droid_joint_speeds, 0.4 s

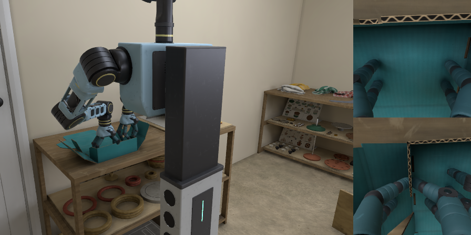R joints 42 25 -62 87 48 -91 -38, 459 -105 52, -1 0 -100, 2 100 0, 0, tips 19 -8 130, 19 4 130, -19 28 132, -19 -31 130. L joints 45 12 -71 73 46 -84 -35, 457 28 17, 0 0 -100, 1 100 0, 97, tips 18 56 132, 19 -57 132, -19 -57 132, -19 56 132. Torso joints 766. Base. Camera -687 622 565, 70 -65 -28, -68 -74 2

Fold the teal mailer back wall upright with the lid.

[-0.01, 0.01, 0.00, 0.02, 0.00, 0.00, 0.01, 1.00, 0.000, 0.000, 0.000, 0.000, 0.000, 0.000, 0.000, 0.000, 0.000, 0.000, 0.000, 0.000, 0.15, 0.13, 0.16, 0.54, 0.15, -0.49, 0.20, 0.11, 0.000, 0.003, -0.003, 0.000, -0.003, -0.003, 0.000, -0.003, -0.003, 0.000, 0.006, -0.003, 0.002, 0.000, 0.000, 0.000]
